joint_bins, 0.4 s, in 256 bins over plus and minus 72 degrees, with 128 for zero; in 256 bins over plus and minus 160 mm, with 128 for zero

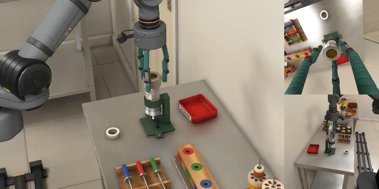R joints 36 -65 47 78 -18 64 -14, 573 128 191, 0 -1 -100, -45 89 -1, 68. Torso joints 865. Camera 230 -1125 1031, 20 80 -57, 96 -27 -5

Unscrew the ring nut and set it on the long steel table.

128 128 128 129 128 127 213 135 128
